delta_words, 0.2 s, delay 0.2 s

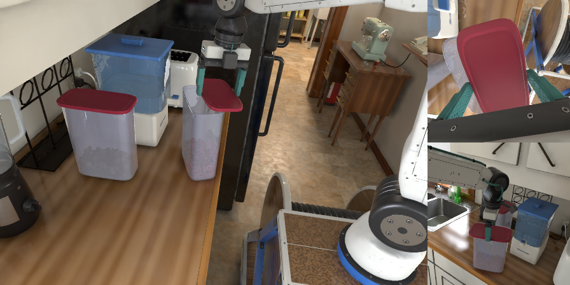R 41 323 694, -7 100 -2, 96 7 28, 96. Camera 567, 5 58 81, 100 -9 0

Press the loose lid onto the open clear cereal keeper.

R left 33 down 7 near 9 tipleft 1 close 16
